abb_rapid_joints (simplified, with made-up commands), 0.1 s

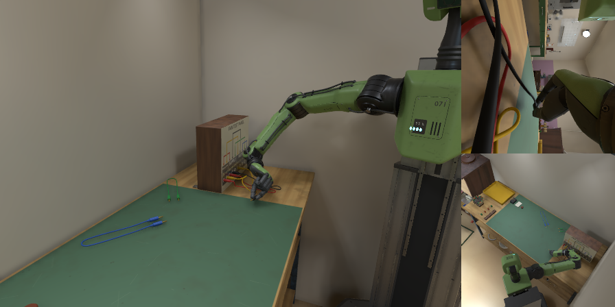R joints -47 79 78 66 -13, 339 -431 34, 78 28 -55, -20 96 21, 0, tips 12 37 125, 16 58 126, 7 44 64, -10 43 56. Torso joints 665. Base. Camera 1001 255 478, -59 -75 -28, -79 62 1
MoveAbsJ [-47.0,78.8,78.4,66.5,-13.3], v10, fine, tool0;
g_MoveTo 0.0;
Set_thumb [11.6,36.8,124.5];
Set_index [15.7,57.8,126.3];
Set_middle [6.8,44.5,63.9];
Set_ring [-10.3,42.6,56.4];
Set_torso [665.2];
Set_base [0.0,0.0,0.0];

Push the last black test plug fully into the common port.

MoveAbsJ [-45.7,80.8,77.1,71.7,-11.1], v300, fine, tool0;
Set_thumb [13.6,44.6,122.3];
Set_index [16.7,48.8,123.4];
Set_middle [6.8,44.5,65.8];
Set_ring [-9.8,42.9,57.6];
